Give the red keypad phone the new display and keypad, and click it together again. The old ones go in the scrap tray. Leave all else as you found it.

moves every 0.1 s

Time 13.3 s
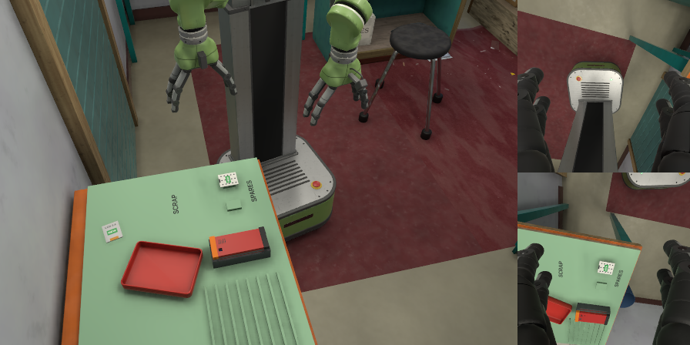C548 R466659460500600500591500541126t518426647i518574647m482574647r482426647e477620532 L548676466500600500409500459126t518574647i518426647m482426647r482574647e561634539

R501499501 L500499501
Lt500492503i500504502m500504502r500496502
Lt500463510i500514506m500514506r500486506
R500499502 Lt500431507i500537510m500537510r500463510
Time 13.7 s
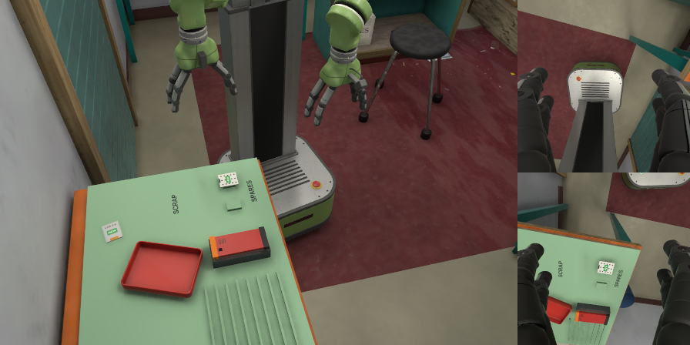C548 R466658459500600500591500542126t518426647i518574647m482574647r482426647e477620532 L548676466500600500409500459102t518552654i518434650m482434650r482566650e561634539

Lt500409489i500557507m500557507r500443507
Lt500423476i500546504m500546504r500454504
Lt500456479i500527500m500527500r500473500
Li500514499
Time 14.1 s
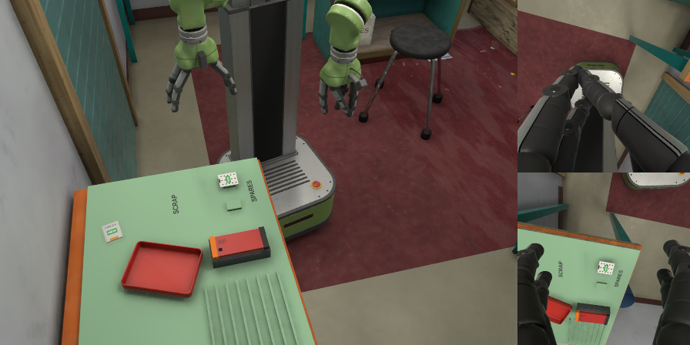C548 R466658460500600500591500541126t518426647i518574647m482574647r482426647e477620532 L548676466500600500409500459000t518477644i518468658m482483656r482517656e561634539

Lt499489492i500520498m500509498r500491498
Lt494496495i500527489m500516489r500484489
Lt488512501i500526472m500509473r500491473
Lt486516501i500519457m500500460r500500460
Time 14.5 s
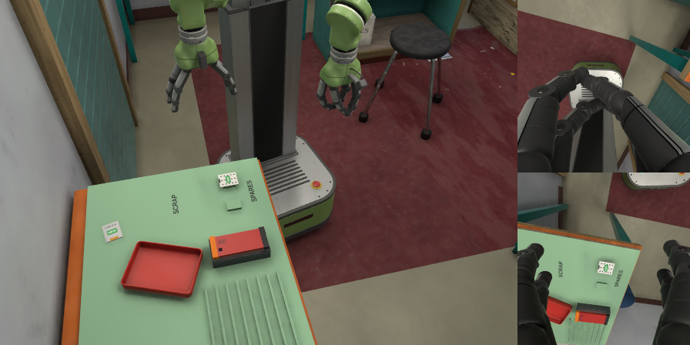C548 R466658460500600500591500541126t518426647i518574647m482574647r482426647e477620532 L548676466500600500409500459000t510484644i518479647m482494641r482506641e561634539

Lt487520502i500513460m500497464r500503464
Lt494512500i500502475m500496479r500504479
Lt497507500i500496490m500497489r500503489
Li500498495m500497495r500503495
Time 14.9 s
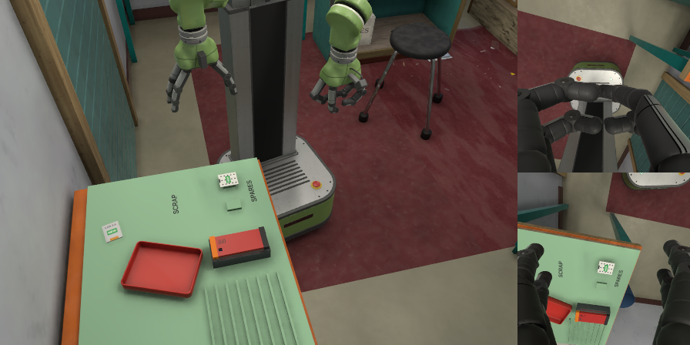C548 R466658460500600500591500541126t518426647i518574647m482574647r482426647e477620532 L548676466500600500409500459000t501500646i518488612m482490610r482510610e561634539

Lt499500500
L501500502i500500498
L503501502499501500500t500499500
L506502501499501499500t500502502
